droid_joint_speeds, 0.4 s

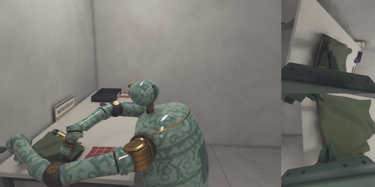R joints 124 -23 -102 61 -141 102 30, 616 156 843, 59 -12 -80, 29 -89 35, 7. L joints 97 35 -61 60 114 -70 -122, 794 212 845, 49 -56 -67, 20 -67 71, 5. Torso joints 117. Base. Camera -126 920 1436, 35 -90 -25, -93 -36 0

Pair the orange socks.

[0.00, -0.02, -0.01, -0.03, 0.00, 0.01, 0.00, 0.82, 0.00, -0.01, 0.00, -0.02, 0.00, 0.00, -0.01, 0.82, 0.000, 0.000, 0.000, 0.000]
